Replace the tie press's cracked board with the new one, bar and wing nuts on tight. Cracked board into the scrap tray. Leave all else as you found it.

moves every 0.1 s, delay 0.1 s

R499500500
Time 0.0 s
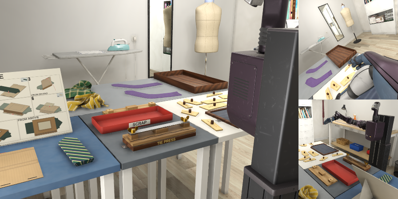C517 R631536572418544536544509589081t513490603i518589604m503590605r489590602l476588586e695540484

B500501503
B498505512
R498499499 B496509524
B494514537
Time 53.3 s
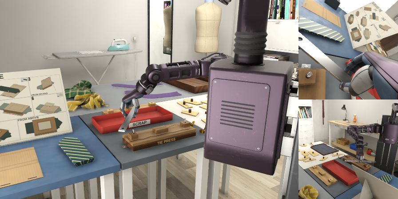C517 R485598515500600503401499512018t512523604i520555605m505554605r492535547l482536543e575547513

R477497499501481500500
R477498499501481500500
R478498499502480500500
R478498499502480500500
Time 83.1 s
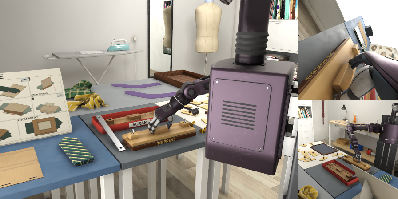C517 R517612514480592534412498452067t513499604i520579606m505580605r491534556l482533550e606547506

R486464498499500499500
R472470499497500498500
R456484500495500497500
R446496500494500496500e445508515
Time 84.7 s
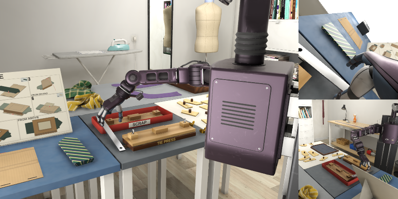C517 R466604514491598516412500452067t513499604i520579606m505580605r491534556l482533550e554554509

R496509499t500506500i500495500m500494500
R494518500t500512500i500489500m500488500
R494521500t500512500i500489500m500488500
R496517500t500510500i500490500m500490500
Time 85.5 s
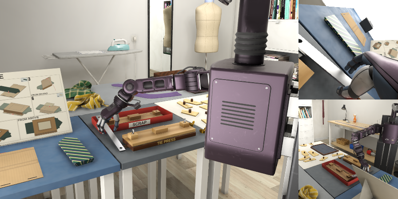C517 R463614515491598516412500452039t513514605i520566606m505565605r491534555l482533550e550560507

Rt500504500i500498500m500498500r500500501l500499500
R501499499t500497501i500502501m500502501r500500501l500500501
Rt499493501i500504500m500504501
Rt500496500
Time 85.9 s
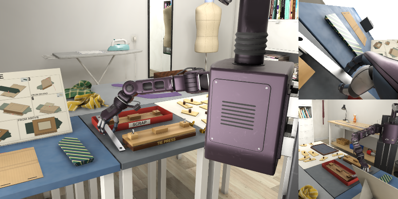C517 R463615515491598516412500452030t513519604i520561605m505561605r492533555l482532550e550560507

hold
R501498499
hold
hold
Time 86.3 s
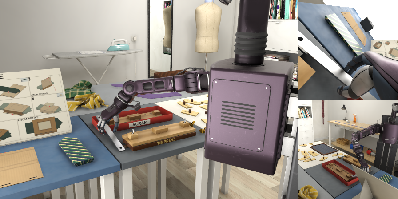C517 R463615515491598516412500452036t513515604i520563605m505564605r492534556l482533550e550560507

hold
Rt500505500i500496500m500495500
hold
Rt500505500i500496500m500495500
Rt500504500i500496500m500495500
Rt500503500i500496500m500495500
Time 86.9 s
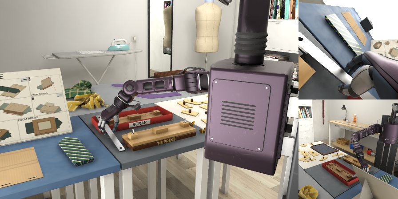C517 R464615515491598516412500452027t513520604i520560605m505559605r492534556l482533550e550560507

Rt500503500i500496500m500495500
Rt500504500i500496500m500500499
Rt500501500i500501500m500498499
Rt500508498i500497499m500495498r500500499l500500499
Rt501516495i499493498m500490497r500500497l500500498
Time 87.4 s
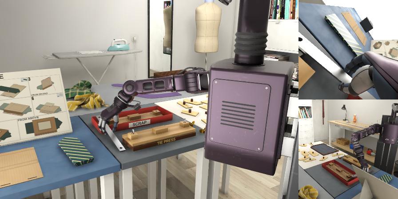C517 R464615515491598516412500452021t513522605i520556605m505556605r492534556l482533550e550560507

Rt502520493i499490497m499489496l501500498
Rm499489496l501500498
R500497499t502520493i499490497m499488495r500500498l501500498
R500492499r500500498e501494501
R500484499498503500500r500500498l500500498e501489503
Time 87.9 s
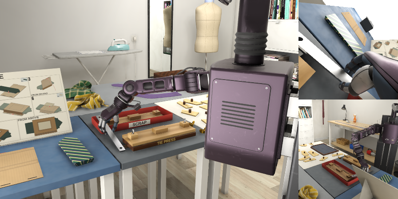C517 R464615515491598516412500452019t513524604i520555605m505555605r492534552l483533547e550560507

R500475499495507498500
R501469499493510497500t501520493m500489496r500500498l500500498
R501467499492512496500
R504470499492514496500
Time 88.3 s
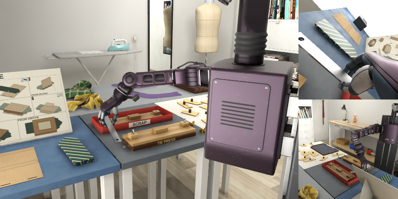C517 R464605515495599509408499462019t514523604i520555605m505555605r492533550l482533545e551555508

R510475499493516497500r500501498l500501498
R517482499495518499500
R522489499497519500500
R525494498498519500500
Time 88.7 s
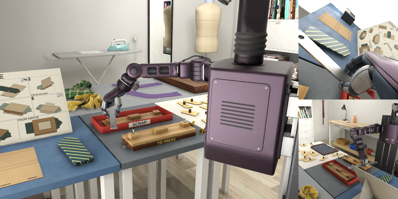C517 R469596515499600501401500485019t514523604i520555605m505555606r492534548l482534543e556550510

R526497498499519500500
R527498498500519499500r500501499l500501500
R527499498500520499500e526494503
R527499498499520500500e526495502
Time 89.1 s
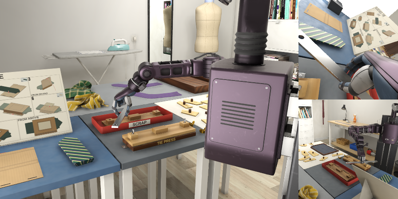C517 R479596515500600500401500512019t514523604i520555605m505555606r492535547l482535543e568548512

R527498498499520500500e525497501
R527498498500520500500e522500500
R527498498500519500500e520500499
R527499498500519500500e521499499
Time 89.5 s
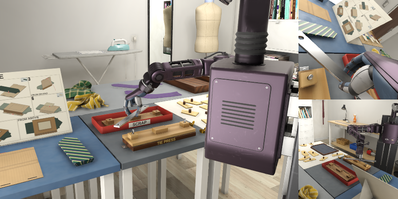C517 R490596514500600500408500540019t514523604i520555605m505555606r492535547l482535543e578546513

R527499498500520500500e520497499
R527499498500520500500
R526498498499519500500
R526499498499519499500
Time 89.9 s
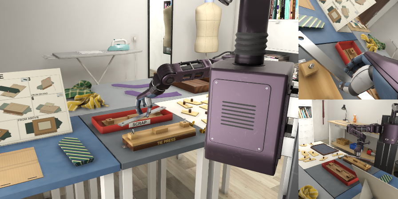C517 R502596514499600500423499563019t514523604i520555605m505555606r492535547l482535543e586546512

R527499498500520499500
R527499499500520499500
R526499499500519500500
R521499499500515500500e510495499
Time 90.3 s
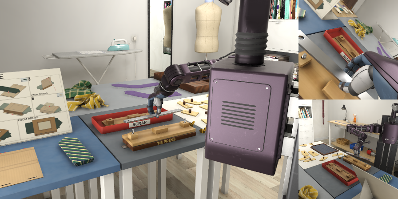C517 R513596514500600500443500582019t514523604i520555605m505555606r492535547l482535543e592546511

R510499498500508500500
hold
R500499499500500499500
hold
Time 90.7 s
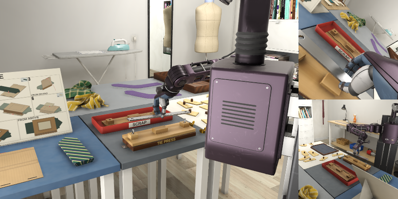C517 R517596513500600500453500588019t514523604i520555605m505555606r492535547l482535543e594545510

hold
R499505499501499499500
R499512499
R499516499501499498500
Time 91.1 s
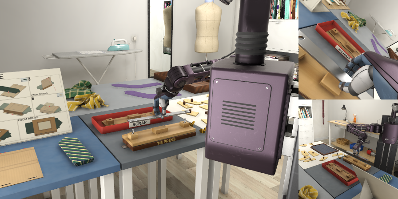C517 R517598514501600500452500588019t514523604i520555605m505555606r492535547l482535543e594545510

R499514499501499498500
R499508498
hold
hold
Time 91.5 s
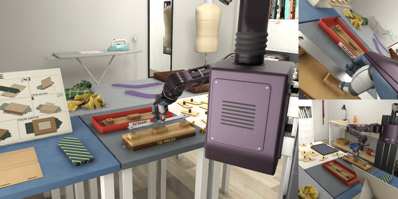C517 R517603514503600501451500587019t514523604i520555605m505555606r492535547l482535543e592547511

Rt500520493r499501500
hold
R500500500
R501503500
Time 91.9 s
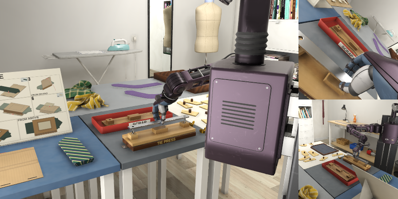C517 R517603514503600501451500587019t513523604i520555605m505555606r491536547l482535543e592547511

R501505500500499500500
R501505499
R500503499
R500501498
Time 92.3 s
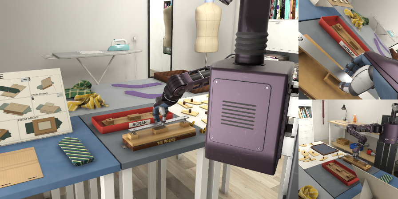C517 R517605514503600501450500587019t513524604i520555605m505555606r491536547l482535543e592547511

hold
hold
hold
R500496499
R500493499
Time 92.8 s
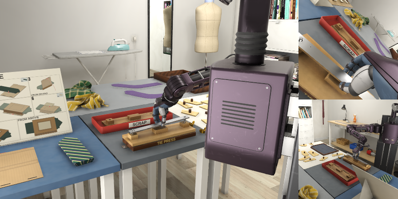C517 R517606514503600501450500587019t513524604i520555605m505555606r491536547l482535543e592547511

R500491499
R500491499
hold
hold
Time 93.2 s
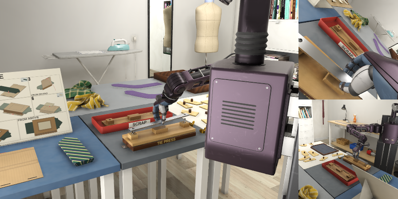C517 R517603514503600501450500587019t513524604i520555605m505555606r491536547l482535543e592547511

R500498499
hold
hold
R499499498500502500500t502520493
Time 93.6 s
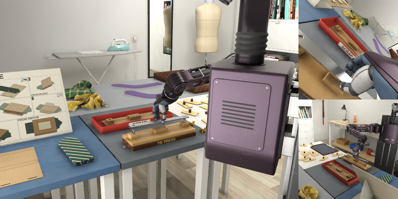C517 R517603514503600501450500587019t512524604i520555605m505555606r491536547l482535543e593547511

R499499498500504501500
hold
hold
hold
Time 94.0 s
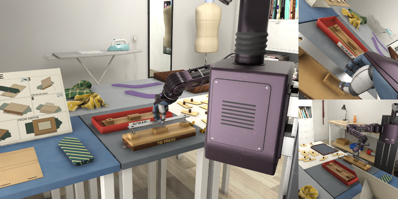C517 R517603514502600501453500588019t513524604i520555605m505555606r491536547l482535543e592547511

R501502499
R501505499499499501500
R501506499
R500504499
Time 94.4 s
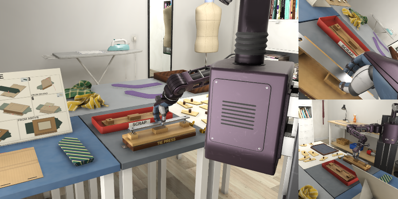C517 R517605514501600500452501588019t513524604i520555605m505555606r491536547l482535543e592547511

hold
hold
R500499499
hold
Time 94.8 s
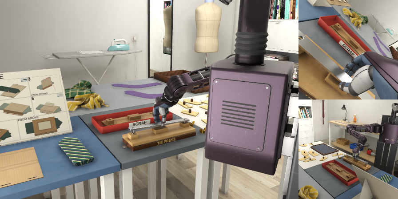C517 R517606514501600500452500588019t513524604i520555605m505555606r491536547l482535543e592547511

hold
R500501499
R500503499
R500504499
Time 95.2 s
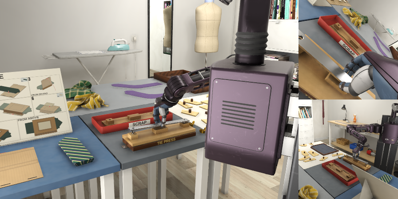C517 R517606514501600500452501588019t513524604i520555605m505555606r491536547l482535543e592548511

R500504499
Rt503520493m499488495
hold
hold
hold
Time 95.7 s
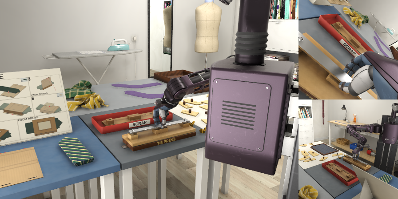C517 R517608514501600500452500588019t513523604i520555605m505555606r491536547l482535543e592548511

R500501499t502515495i499493498m500491496
Rt500505499i500498500m500497499
Rt500499500i500501500m500501500
Rt500497500i500503500m500504501
R500500499t500497500i500505500m500505501
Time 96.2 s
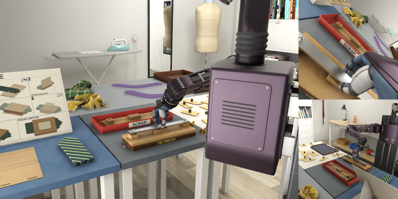C517 R517608514501600500452500588021t513521605i520555605m505555605r491536547l482535543e592548511

Ri500504500
Ri500501500
Rm500504501
hold
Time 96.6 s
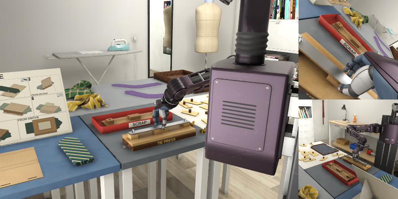C517 R517608514501600500452500588027t513519605i520560605m505557605r491536547l482535543e592548511

Rm500502500r500500501l500499502
Ri500501500r500498505l501498503
Rm500500499r500499504l501498505
Rl500500503
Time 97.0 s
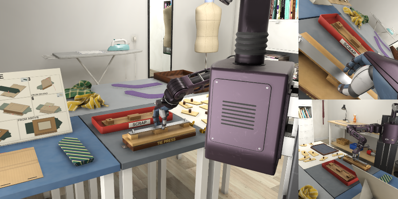C517 R517608514501600500452500588029t513518605i520559605m505561606r491535549l482534545e592548511

Rr500500502l500500503
R501491499t500498500i500502500m500502500
R503476500500499500500r500500502l501499502
R514472504500497500500l501500501
